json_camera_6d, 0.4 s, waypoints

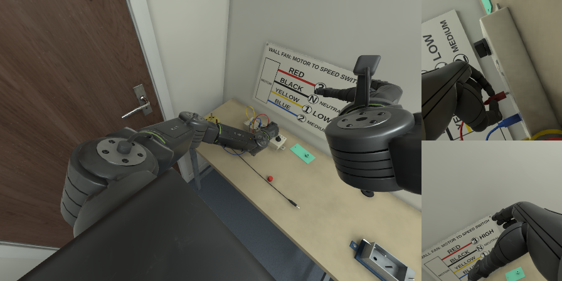R 264 -101 315, -1 -50 86, 99 -10 -5, 81, tips 13 -10 103, 18 89 104, 3 90 105, -11 90 102, -24 88 86. L 281 -68 808, 0 -50 86, -100 4 3, 3, tips 13 -27 90, 16 -47 92, 5 -38 53, -8 -36 47, -19 -36 43. Camera 657, 0 -61 -79
{"right": {"position": [0.264, -0.101, 0.315], "rotation": [-0.115, -0.858, -0.501, 0.993, -0.103, -0.051], "gripper": 0.081, "thumb": [0.013, -0.010, 0.103], "index": [0.018, 0.089, 0.104], "middle": [0.003, 0.090, 0.105], "ring": [-0.011, 0.090, 0.102], "little": [-0.024, 0.088, 0.086]}, "left": {"position": [0.281, -0.068, 0.808], "rotation": [0.051, 0.862, 0.504, -0.999, 0.043, 0.029], "gripper": 0.003, "thumb": [0.013, -0.027, 0.090], "index": [0.016, -0.047, 0.092], "middle": [0.005, -0.038, 0.053], "ring": [-0.008, -0.036, 0.047], "little": [-0.019, -0.036, 0.043]}}

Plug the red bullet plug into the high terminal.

{"right": {"position": [0.264, -0.101, 0.315], "rotation": [-0.116, -0.858, -0.501, 0.993, -0.104, -0.051], "gripper": 0.081, "thumb": [0.013, -0.010, 0.103], "index": [0.018, 0.089, 0.104], "middle": [0.003, 0.090, 0.105], "ring": [-0.011, 0.090, 0.102], "little": [-0.024, 0.088, 0.086]}, "left": {"position": [0.280, -0.075, 0.799], "rotation": [0.051, 0.862, 0.505, -0.999, 0.042, 0.030], "gripper": 0.008, "thumb": [0.014, -0.024, 0.090], "index": [0.015, -0.053, 0.092], "middle": [0.005, -0.037, 0.057], "ring": [-0.008, -0.034, 0.049], "little": [-0.018, -0.034, 0.045]}}
